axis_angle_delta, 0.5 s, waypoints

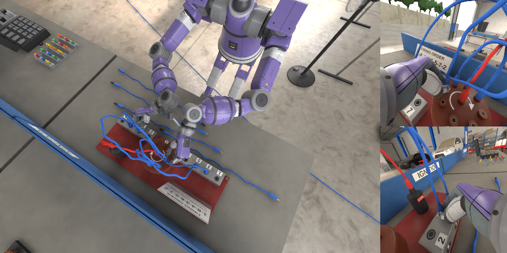R 688 -173 77, 72 7 -69, 17 -98 7, 2, tips 18 35 124, 17 59 125, 7 45 63, -10 43 55. L 743 50 144, 57 -39 -72, -64 -77 -8, 2, tips 19 -36 124, 16 -60 125, 6 -45 63, -11 -44 55. Base. Camera 822 220 871, -32 -21 -92, -53 85 -1

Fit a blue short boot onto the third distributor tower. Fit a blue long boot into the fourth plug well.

right position: 0.2 -0.1 -1.2; rotation: -0.06 1.00 -0.07 1.0; gripper: 0.0; thumb: 0.2 3.4 -1.8; index: 0.6 -3.4 -2.0; middle: 0.0 -0.1 0.0; ring: 0.0 -0.1 0.0
left position: 0.1 -0.1 -1.5; rotation: 0.34 0.94 -0.02 1.2; gripper: 0.0; thumb: 0.1 -3.6 -1.9; index: 0.7 3.6 -2.0; middle: 0.0 0.0 0.0; ring: 0.0 0.0 0.0
base: 0.0 0.0 0.0
